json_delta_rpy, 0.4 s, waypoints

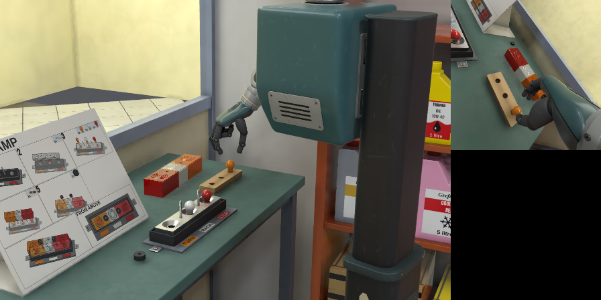R 566 -368 90, 0 1 -100, 71 71 1, 40, tips 15 19 125, 23 74 125, 6 74 125, -10 40 66, -22 39 60. Base. Camera -527 954 636, 61 -73 -30, -77 -64 0

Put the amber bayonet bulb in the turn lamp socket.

{"arm": {"position": {"x": 3.8, "y": -7.4, "z": -45.9}, "rotation": {"roll": -0.5, "pitch": 0.0, "yaw": 1.9}, "thumb": {"thumb_x": 0.1, "thumb_y": -0.1, "thumb_z": 0.0}, "index": {"index_x": 0.0, "index_y": 0.1, "index_z": 0.0}, "middle": {"middle_x": 0.0, "middle_y": 0.1, "middle_z": 0.0}, "ring": {"ring_x": 0.0, "ring_y": 0.0, "ring_z": 0.1}, "little": {"little_x": 0.5, "little_y": 0.1, "little_z": -0.7}}, "base": {"forward": 0.1, "left": 0.0, "turn_left": 0.0}}
